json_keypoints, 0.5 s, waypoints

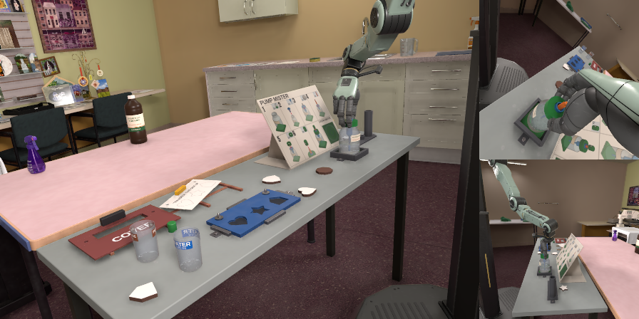R 180 -442 137, 0 0 -100, 49 87 0, 50, tips 20 21 149, 31 91 150, 8 90 149, -13 49 74. Base. Camera 480 940 458, 9 -95 -31, -99 -6 -9
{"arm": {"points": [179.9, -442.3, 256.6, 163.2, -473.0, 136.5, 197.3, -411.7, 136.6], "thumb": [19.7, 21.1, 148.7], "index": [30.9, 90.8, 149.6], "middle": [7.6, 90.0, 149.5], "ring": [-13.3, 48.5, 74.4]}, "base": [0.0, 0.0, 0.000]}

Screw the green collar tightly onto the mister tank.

{"arm": {"points": [180.1, -442.2, 257.1, 154.2, -452.1, 137.1, 205.9, -431.7, 137.1], "thumb": [22.7, 59.5, 137.6], "index": [28.7, 70.1, 145.5], "middle": [7.6, 70.2, 143.6], "ring": [-13.3, 49.9, 68.9]}, "base": [0.1, 0.0, 0.001]}
